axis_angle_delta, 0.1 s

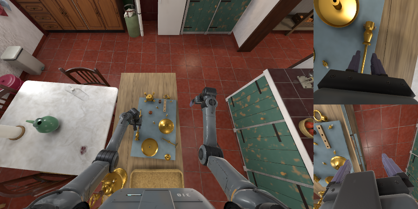R 524 -331 246, 0 0 -100, 0 -100 0, 94. L 368 175 89, -34 3 -94, 8 100 0, 33. Base. Head 0 69. Camera 216 0 1043, 36 0 -93, 0 -100 0

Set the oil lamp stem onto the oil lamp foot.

left position: -0.4 0.0 -2.1; rotation: 0.00 1.00 0.00 0.5
head: 0.1 -0.1
